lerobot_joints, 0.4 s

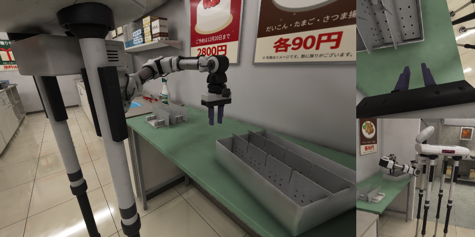R joints -17 104 81 125 -106 -88 16, 498 -287 136, 0 -1 -100, -82 57 -1, 30. Torso joints 631. Base. Camera -109 -502 376, 79 52 -33, 54 -84 -4
{"j1.pos": -16.7, "j2.pos": 104.3, "j3.pos": 81.1, "j4.pos": 124.8, "j5.pos": -106.4, "j6.pos": -88.5, "j7.pos": 15.8, "grip.pos": 27, "t1.pos": 631.2, "forward.pos": 0.0, "left.pos": 0.0, "turn_left.pos": 0.0}

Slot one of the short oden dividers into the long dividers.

{"j1.pos": -37.1, "j2.pos": 101.0, "j3.pos": 78.8, "j4.pos": 129.5, "j5.pos": -105.4, "j6.pos": -91.4, "j7.pos": 28.8, "grip.pos": 27, "t1.pos": 631.0, "forward.pos": -0.1, "left.pos": 0.1, "turn_left.pos": 0.0}
